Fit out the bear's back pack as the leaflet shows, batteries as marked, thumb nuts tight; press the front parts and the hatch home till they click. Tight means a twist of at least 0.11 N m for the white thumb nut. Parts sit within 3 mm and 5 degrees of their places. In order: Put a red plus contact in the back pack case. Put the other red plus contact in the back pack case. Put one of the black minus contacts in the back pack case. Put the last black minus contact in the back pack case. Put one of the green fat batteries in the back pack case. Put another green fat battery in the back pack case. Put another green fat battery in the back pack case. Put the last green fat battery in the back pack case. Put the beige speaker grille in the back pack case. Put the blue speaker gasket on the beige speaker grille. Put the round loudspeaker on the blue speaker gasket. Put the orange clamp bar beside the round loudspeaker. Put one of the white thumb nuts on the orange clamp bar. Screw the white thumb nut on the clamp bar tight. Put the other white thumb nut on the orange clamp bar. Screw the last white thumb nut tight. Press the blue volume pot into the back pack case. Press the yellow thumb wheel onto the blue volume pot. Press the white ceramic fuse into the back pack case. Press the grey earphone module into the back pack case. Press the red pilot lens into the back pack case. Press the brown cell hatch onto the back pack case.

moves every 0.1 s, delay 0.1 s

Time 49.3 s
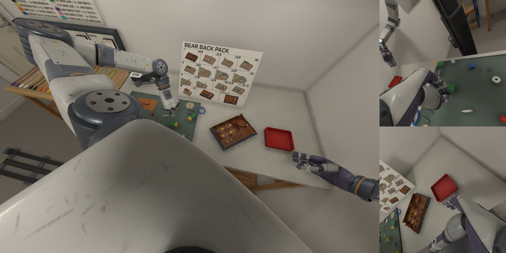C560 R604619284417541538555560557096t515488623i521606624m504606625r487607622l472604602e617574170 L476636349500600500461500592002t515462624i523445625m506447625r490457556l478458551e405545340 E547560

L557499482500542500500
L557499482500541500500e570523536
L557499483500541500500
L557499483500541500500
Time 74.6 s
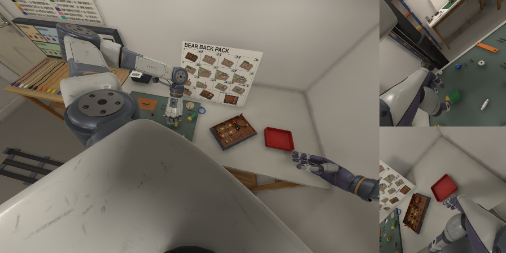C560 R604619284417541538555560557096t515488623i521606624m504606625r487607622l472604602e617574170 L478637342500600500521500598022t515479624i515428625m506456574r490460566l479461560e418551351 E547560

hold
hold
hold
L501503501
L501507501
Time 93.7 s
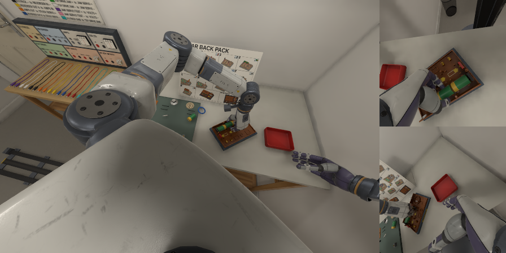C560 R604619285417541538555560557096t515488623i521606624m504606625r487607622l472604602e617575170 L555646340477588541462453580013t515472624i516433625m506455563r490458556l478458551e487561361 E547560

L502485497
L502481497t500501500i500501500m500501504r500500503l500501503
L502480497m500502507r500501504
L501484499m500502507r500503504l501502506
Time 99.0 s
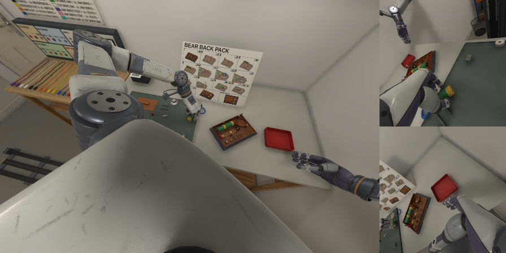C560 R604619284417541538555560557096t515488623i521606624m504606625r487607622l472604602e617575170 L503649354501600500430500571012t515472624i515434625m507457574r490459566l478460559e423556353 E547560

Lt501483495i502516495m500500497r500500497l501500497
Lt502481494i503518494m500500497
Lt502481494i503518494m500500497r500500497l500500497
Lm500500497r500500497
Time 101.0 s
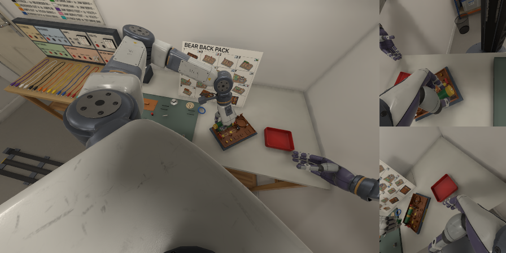C560 R604619284417541538555561557096t515488623i521606624m504606625r487607622l472604602e617575170 L539634331489598519451478584010t515470624i515436625m507455562r490457556l479458551e457557364 E547560

L525509483504505502500
L512514492502503501500
L503513498
L500508500
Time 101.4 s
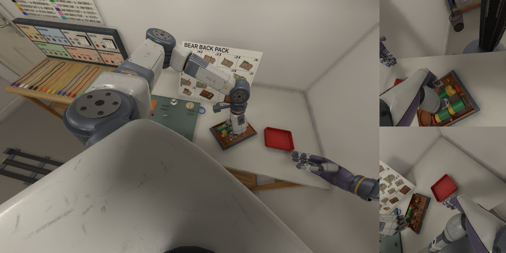C560 R604619285417541538555561557096t515488623i521606624m504606625r487607622l472604602e617575170 L547638325487596525457472586010t515470624i515436625m507455562r490457556l479458551e474560364 E547560

L500504500
hold
hold
hold
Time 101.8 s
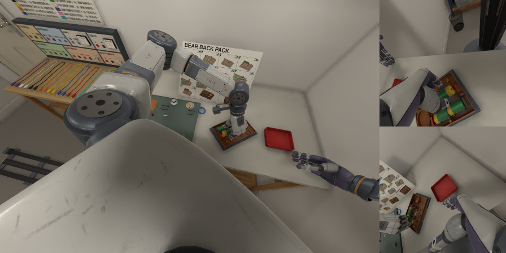C560 R604619285417541538555560557096t515488623i521606624m504606625r487607622l472604602e617575170 L548640325487596525457472586010t515470624i515436625m507455562r490457556l479458551e474561364 E547560

hold
L499501500500501500500
L498503500500502500500e501498500
L498504501500502500500
L499505501
L499506500
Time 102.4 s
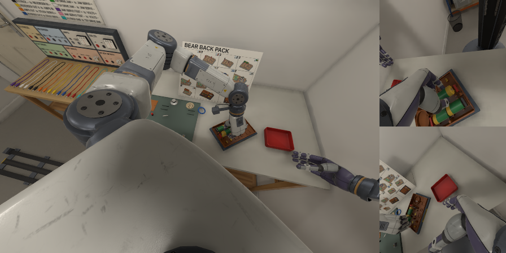C560 R604619284417541538555560557096t515488623i521606624m504606625r487607622l472604602e617575170 L547641325488596525459472587010t515470624i515436625m507455562r490457556l479458551e474561364 E547560

L500506500
L500506500
L500506500
L500506500
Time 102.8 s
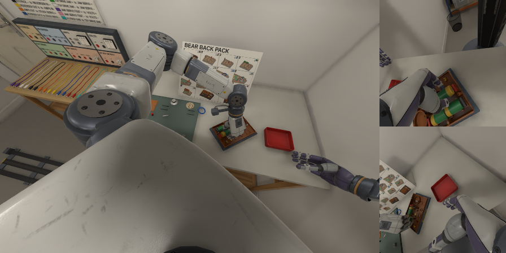C560 R604620284417541538555561557096t515488623i521606624m504606625r487607622l472604602e617575170 L547643325488596525459472587010t515470624i515436625m507455562r490457556l479458551e475562363 E547560

L500505500
L500505500
L500504500
hold
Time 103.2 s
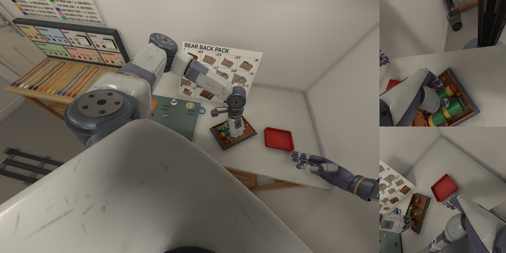C560 R604619284417541538555560557096t515488623i521606624m504606625r487607622l472604602e617575170 L547646326488596525459472587010t515470624i515436625m507455562r490457556l479458551e475563363 E547560

hold
hold
Lt501490497i502510497
Lt500499500i500501500
Lt500502500i500498500
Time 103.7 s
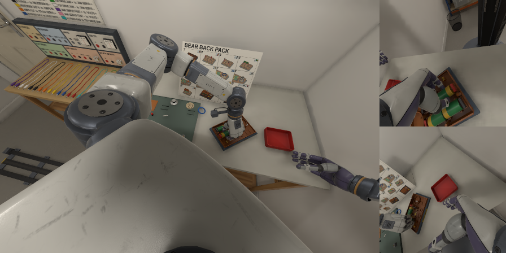C560 R604619284417541538555560557096t515488623i521606624m504606625r487607622l472604602e617575170 L547646326488596525459472587011t515471624i515435625m507455562r490457556l479458551e475564363 E547560

Lt500502500i500498500
hold
hold
hold
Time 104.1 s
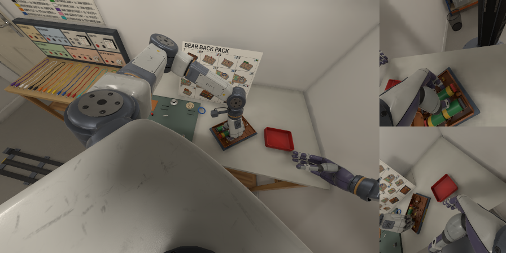C560 R604619284417541538555560557096t515488623i521606624m504606625r487607622l472604602e617575170 L547646326488596525459472587014t515473624i515433625m507455562r490457556l479458551e475564363 E547560

hold
L500498499
L500495498
L501490498t500501500m500501502r500501501l500501501
L501484498i500499500m500501506r500503503l501502503
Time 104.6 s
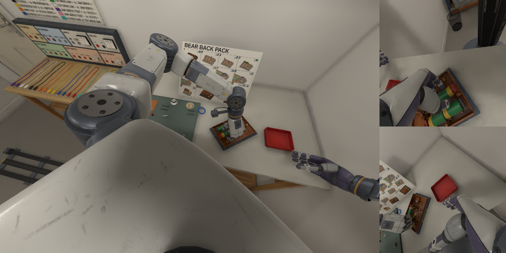C560 R604619284417541538555560557096t515488623i521606624m504606625r487607622l472604602e617575170 L547645325488596525459472587014t515473624i515433625m507455562r490457556l479458551e475563363 E547560

L501480498t500502500r500502506l501502505
L501480499i500499500m499500506l500501504
L500485500m499500502r500500503
L500493500m500500502r500500502l500500502
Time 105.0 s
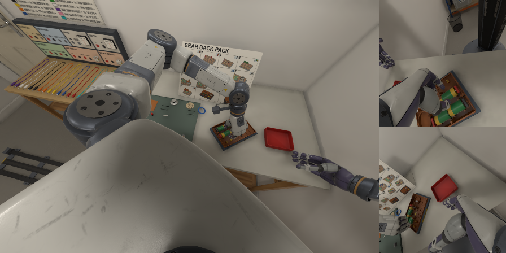C560 R604619284417541538555560557096t515488623i521606624m504606625r487607622l472604602e617575170 L547638324488596525459472587016t515475624i515432625m507456569r490460561l479461556e474560364 E547560

L500498500m500500502r500500502
Lr500500502l500500502
Lm500500502r500500502
L499500500t500504500i500496500m500500502r500500502l500500502
L494500501500503500500m500500502l501500501
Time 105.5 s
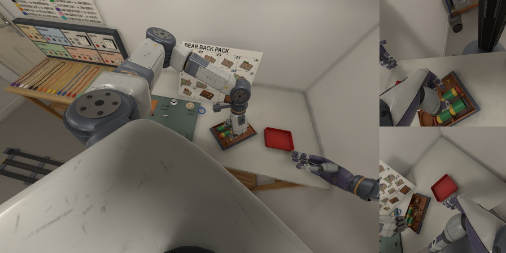C560 R604619284417541538555560557096t515488623i521606624m504606625r487607622l472604602e617575170 L547636325488596525459472587016t515475624i515431625m506456572r490460565l478461558e474559364 E547560

L485500503499506499500m500500502
L473500505498510499500
L462500507498513499500
L450501509498517500500
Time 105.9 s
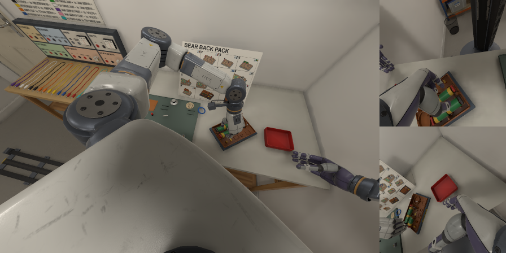C560 R604620284417541538555561557096t515488623i521606624m504606625r487607622l472604602e617575170 L542636326491597525466474590022t515479624i515427625m506456574r490460566l479461559e468559364 E547560

L441501511497521500500e451492497
L435501512497523500500e445491493
L434501512496524500500e444491489
L432501512496525501500e444491485
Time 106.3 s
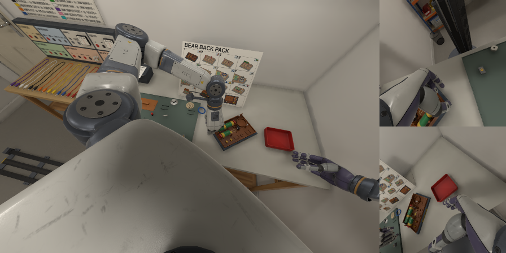C560 R604619284417541538555561557096t515488623i521606624m504606625r487607622l472604602e617575170 L519636330499597523492477597022t515479624i515427625m506456574r490460566l479461559e448556363 E547560

L433501512496524501500e447489482
L432501513497524501500
L434501513497524502500
L433501513497525502500
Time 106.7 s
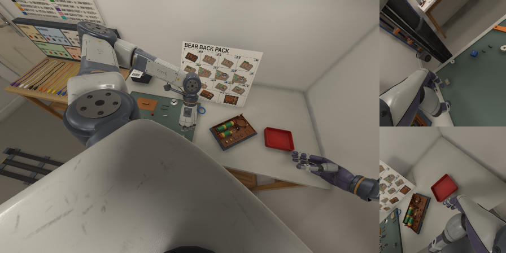C560 R604619284417541538555560557096t515488623i521606624m504606625r487607622l472604602e617575170 L492637334506598517525482595022t515479624i515427625m506456574r490460566l479461559e426552355 E547560

L433501513497525503500
L433501513497524503500
L433501513497524503500
L432501514498525503500
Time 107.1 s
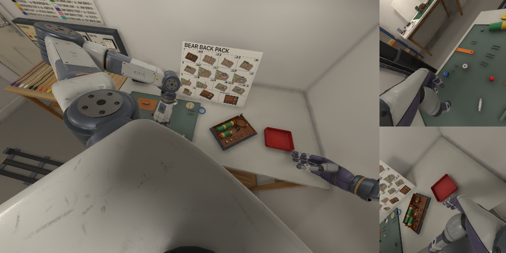C560 R604619284417541538555560557096t515488623i521606624m504606625r487607622l472604602e617575170 L465637339509599510557487581022t515479624i515427625m506456574r490460566l479461559e408548343 E547560

L433501514498525504500e469488465
L433501514498524504500
L434501514499524504500
L434501513499524504500
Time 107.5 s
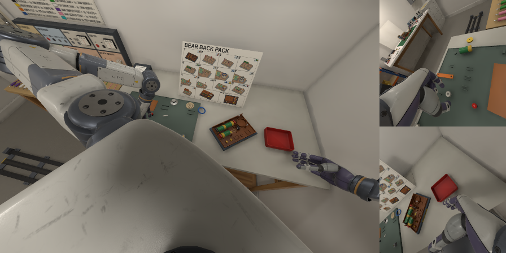C560 R604619284417541538555560557096t515488623i521606624m504606625r487607622l472604602e617575170 L437637344508600503582492557022t515479624i515427625m506456574r490460566l479461559e395543328 E547560

L434500513499525504500e484480467
L437500513500523504500e487482469
L444500511500521504500
L456500509500517504500
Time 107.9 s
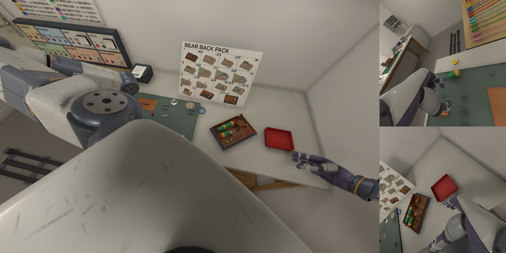C560 R604619284417541538555560557096t515488623i521606624m504606625r487607622l472604602e617575170 L411637349504600499596496527022t515479624i515427625m506456574r490460566l479461559e388535315 E547560

L468500507500512503500
L479500506501507502500
L488500504501504501500
L494500501
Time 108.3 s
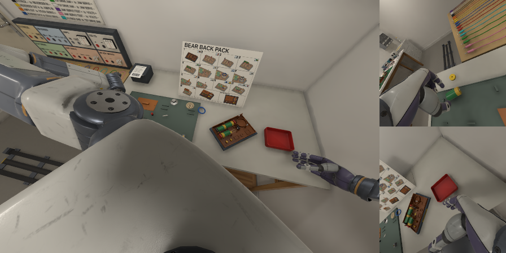C560 R604619284417541538555560557096t515488623i521606624m504606625r487607622l472604602e617575170 L397637351500600498600500509022t515479624i515427625m506456574r490460566l479461559e387530310 E547560

L498501500500501500500
hold
hold
hold
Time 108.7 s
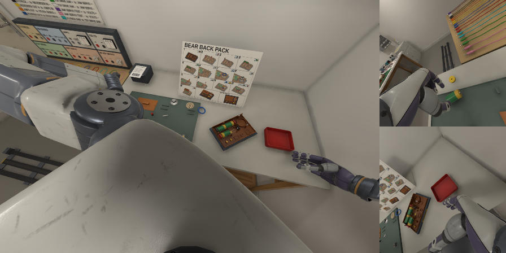C560 R604619284417541538555560557096t515488623i521606624m504606625r487607622l472604602e617575170 L395638352500600498600500507022t515479624i515427625m506456574r490460566l479461559e387529309 E547560

L500503501
L500506501
L501511502500501500500e500507505
L501514502
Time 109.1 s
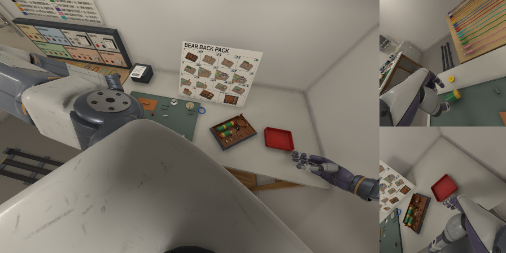C560 R604619284417541538555560557096t515488623i521606624m504606625r487607622l472604602e617575170 L395639352500600498600500507022t515479624i515427625m506456574r490460566l479461559e388530310 E547560

L501516502
L500516501
L500514500
L500511500
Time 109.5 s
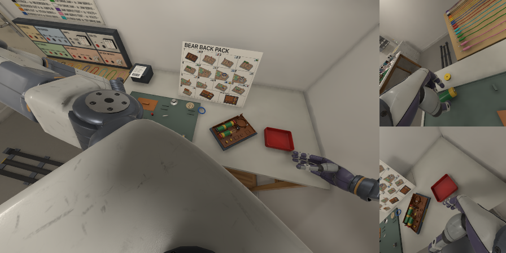C560 R604619284417541538555560557096t515488623i521606624m504606625r487607622l472604602e617575170 L395646352500600498600500506022t515479624i515427625m506456574r490460566l479461559e389533314 E547560

L500507500
L500504500
hold
hold
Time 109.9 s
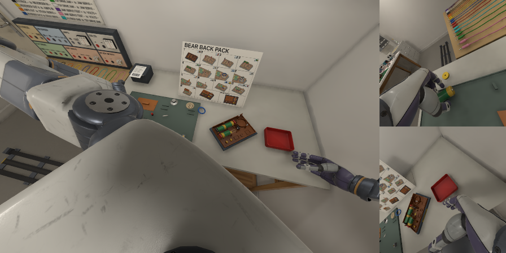C560 R604619284417541538555560557096t515488623i521606624m504606625r487607622l472604602e617575170 L395649352500600498600500506022t515479624i515427625m506456574r490460566l479461559e390535317 E547560

hold
Lt500496500i500504500
hold
Li500504500
Lt500497500i500504500
Li500504500
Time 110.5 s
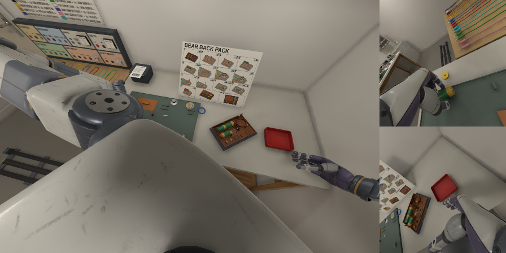C560 R604619284417541538555560557096t515488623i521606624m504606625r487607622l472604602e617575170 L395649352500600498600500506017t515475624i516431625m506456574r490460566l479461559e390535317 E547560

Lt500497500i500504500
Lt500497500i500504500
Li499500500
Lt500497500i500504499
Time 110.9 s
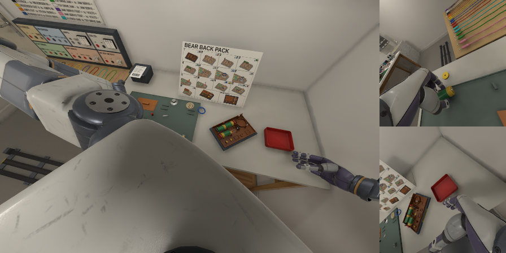C560 R604619284417541538555560557096t515488623i521606624m504606625r487607622l472604602e617575170 L395649352500600498600500506012t515473624i515435626m506456574r490460566l479461559e390535317 E547560

Lt501490497i502512496m500500497r500500498l500500498
Lt502483495i503519494r500500497
Lt502482494i503518494m500500497r500500497l501500497
Lt502481494i503518494m500500497r500500497
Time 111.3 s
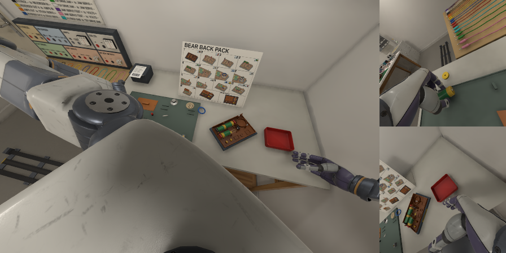C560 R604619284417541538555560557096t515488623i521606624m504606625r487607622l472604602e617575170 L395649352500600498600500506010t515472624i516437625m507456572r490460564l479461558e390535317 E547560

Lm500500497r500500497l501500498
Lm500500497r500500497l500500498
Lm500500497r500500497l500500498
hold
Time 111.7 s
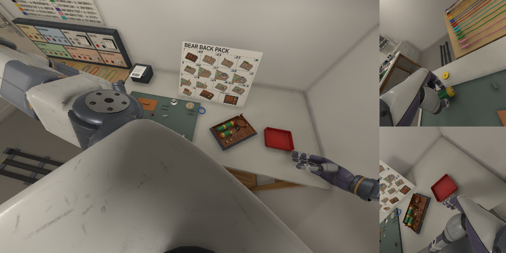C560 R604619284417541538555560557096t515488623i521606624m504606625r487607622l472604602e617575170 L395649352500600498600500506010t515471624i516437625m507456568r490460561l479460555e390535317 E547560

L500499500m500500497r500499498l500499498
L500494500
L502487500500498500500m500500497r500499498l500499498
L513482498500495499500
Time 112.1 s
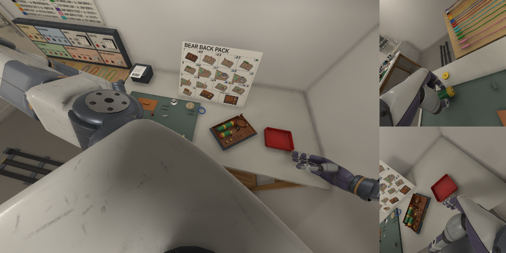C560 R604619284417541538555561557096t515488623i521606624m504606625r487607622l472604602e617575170 L395648352500600498600500506010t515471624i516437625m507456565r490459558l479460553e389534316 E547560

L526482496501491499500e498502496
L542487494501487498500m500499499r499499499l500499499e501511505
L553493493501482497500
L560497492500479497500
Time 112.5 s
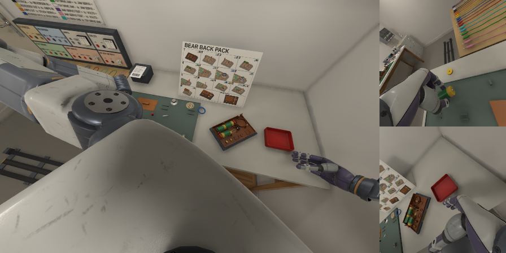C560 R604619285417541538555560557096t515488623i521606624m504606625r487607622l472604602e617575170 L405641351502600500598498518010t515471624i516437625m507456563r490459556l478459551e389535315 E547560

L563498492500478497500r500498500
L564498492501478497500
L564497491502478497500
L565497490502478497500
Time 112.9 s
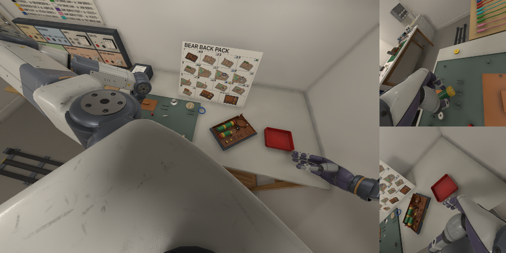C560 R604619284417541538555561557096t515488623i521606624m504606625r487607622l472604602e617575170 L430640348506600502588494547010t515471624i516437625m507455562r490457556l478458551e395542327 E547560

L565498490501477497500
L565498491502477497500
L565498491502477497500
L564498491502478497500
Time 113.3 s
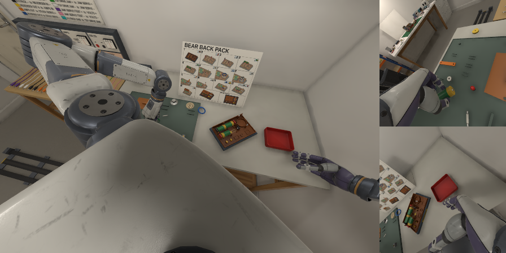C560 R604619284417541538555560557096t515488623i521606624m504606625r487607622l472604602e617575170 L457639344507599508569489571010t515471624i516437625m507455562r490457556l478458551e406547341 E547560

L564498491502477498500
L565498491503477498500e541508527
L566498491503477498500e544506525
L565498491503478498500e545505522
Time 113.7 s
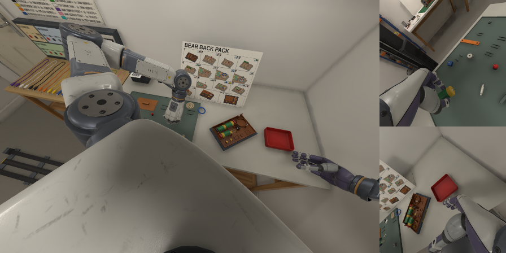C560 R604619284417541538555560557096t515488623i521606624m504606625r487607622l472604602e618575170 L483637341506599513543485589010t515471624i516437625m507455562r490457556l478458551e422552353 E547560

L566498490503477498500e548507519
L565498491503477499500e548507516
L565498491503478499500e549506513
L565498491503478499500e550506510
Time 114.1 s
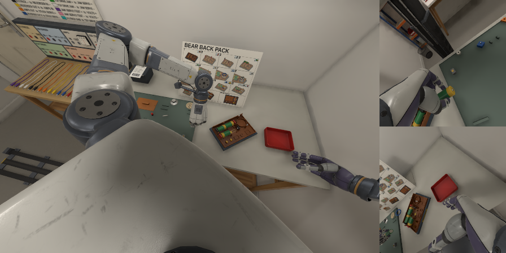C560 R604619284417541538555561557096t515488623i521606624m504606625r487607622l472604602e617575170 L509636337502598519513481597010t515471624i516437625m507455562r490457556l478458551e442554362 E547560

L566498491504477499500e552505507
L567498491504477499500e554503504
L566498492503478499500
L560499492503480500500
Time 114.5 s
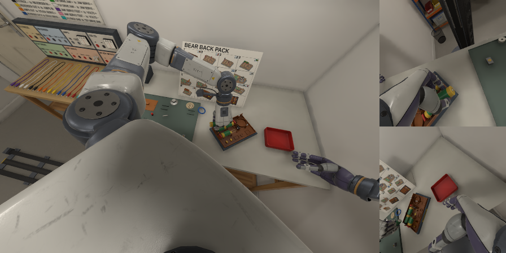C560 R604619284417541538555561557096t515488623i521606624m504606625r487607622l472604602e617575170 L535635334495597524483476595010t515471624i516437625m507455562r490457556l478458551e463556365 E547560

L551502493503483500500
L538506495502488499500
L524510497501493499500
L511511500501496499500t503481494
